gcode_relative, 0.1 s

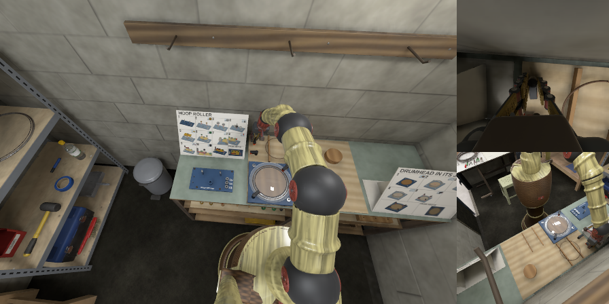R 767 153 784, 15 14 -98, 21 -97 -11, 20. Base. Camera 48 205 1810, 49 9 -87, 17 -98 0

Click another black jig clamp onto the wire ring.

G91 G1 X0.2 Y-0.2 Z4.8 A0.0 B0.0 C0.0 S10.9
